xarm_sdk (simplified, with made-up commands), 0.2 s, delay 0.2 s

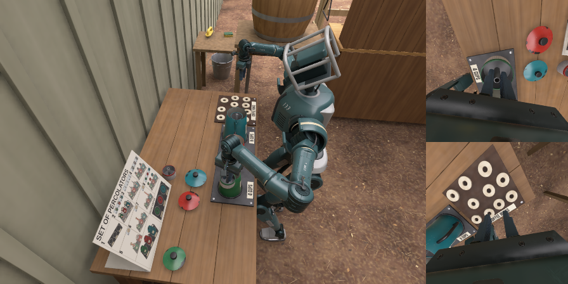R 329 -430 221, -1 0 -100, -39 -92 1, 26. L 360 349 195, 1 1 -100, 91 -41 0, 14. Base. Camera 347 1012 1103, 8 -69 -72, -99 -12 0
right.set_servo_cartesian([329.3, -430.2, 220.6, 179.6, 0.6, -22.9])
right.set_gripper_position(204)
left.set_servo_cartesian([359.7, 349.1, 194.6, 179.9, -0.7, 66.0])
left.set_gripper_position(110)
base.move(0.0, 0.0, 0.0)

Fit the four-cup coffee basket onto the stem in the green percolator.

right.set_servo_cartesian([329.3, -430.1, 220.7, 179.6, 0.6, -22.9])
left.set_servo_cartesian([353.0, 314.0, 199.4, 179.9, -0.3, 66.0])
left.set_gripper_position(65)
base.move(0.0, -0.1, 0.0)
